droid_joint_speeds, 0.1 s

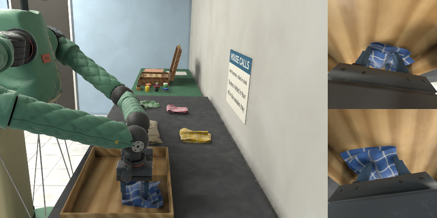R joints 78 81 -101 102 89 -67 -72, 631 -614 873, -1 11 -99, -100 -3 1, 61. L joints 58 -19 -78 66 56 -74 -9, 630 -536 876, 1 -38 -93, 100 4 -1, 61. Torso joints 755. Base. Camera 720 -1458 1431, 0 96 -29, 100 0 2

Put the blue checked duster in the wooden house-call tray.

[-0.02, 0.03, 0.00, 0.02, -0.01, 0.02, 0.00, 0.41, -0.01, 0.00, -0.01, 0.03, -0.02, 0.00, 0.03, 0.42, 0.000, 0.000, 0.000, 0.00]
